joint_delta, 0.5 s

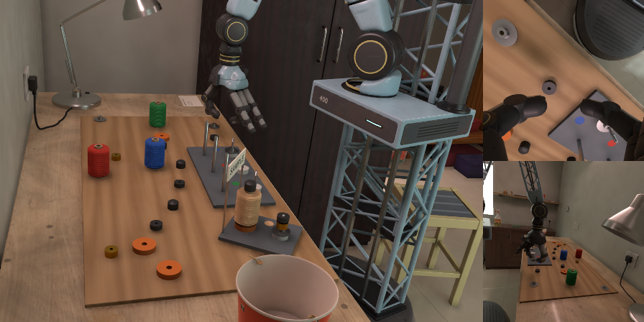R joints 60 25 23 139 -26 20 -127, 382 -261 84, 0 2 -100, -38 92 2, 42, tips 0 -33 158, 30 123 159, 0 32 160, -30 123 159. Torso joints 527. Camera 1171 1009 623, -52 -75 -41, -85 52 11

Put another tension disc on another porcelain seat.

R573564455434478499465501t500500500i500503497m500500500r500502498
